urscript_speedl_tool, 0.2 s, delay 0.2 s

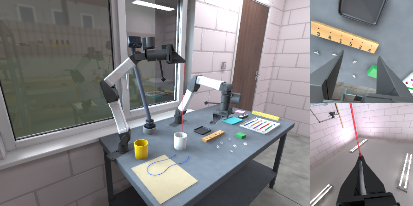R 154 24 899, 100 -8 1, 0 5 100, 4. L 452 439 1094, 1 100 1, 71 -1 70, 75. Camera 562, 0 27 96, 100 0 0

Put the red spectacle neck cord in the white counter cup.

speedl(in_tool([0.039, 0.003, 0.002, -0.01, 0.10, -0.01]), a=5) # right
rq_move(255) # right
speedl(in_tool([0.000, 0.000, 0.000, 0.00, 0.00, 0.00]), a=5) # left
rq_move(0) # left
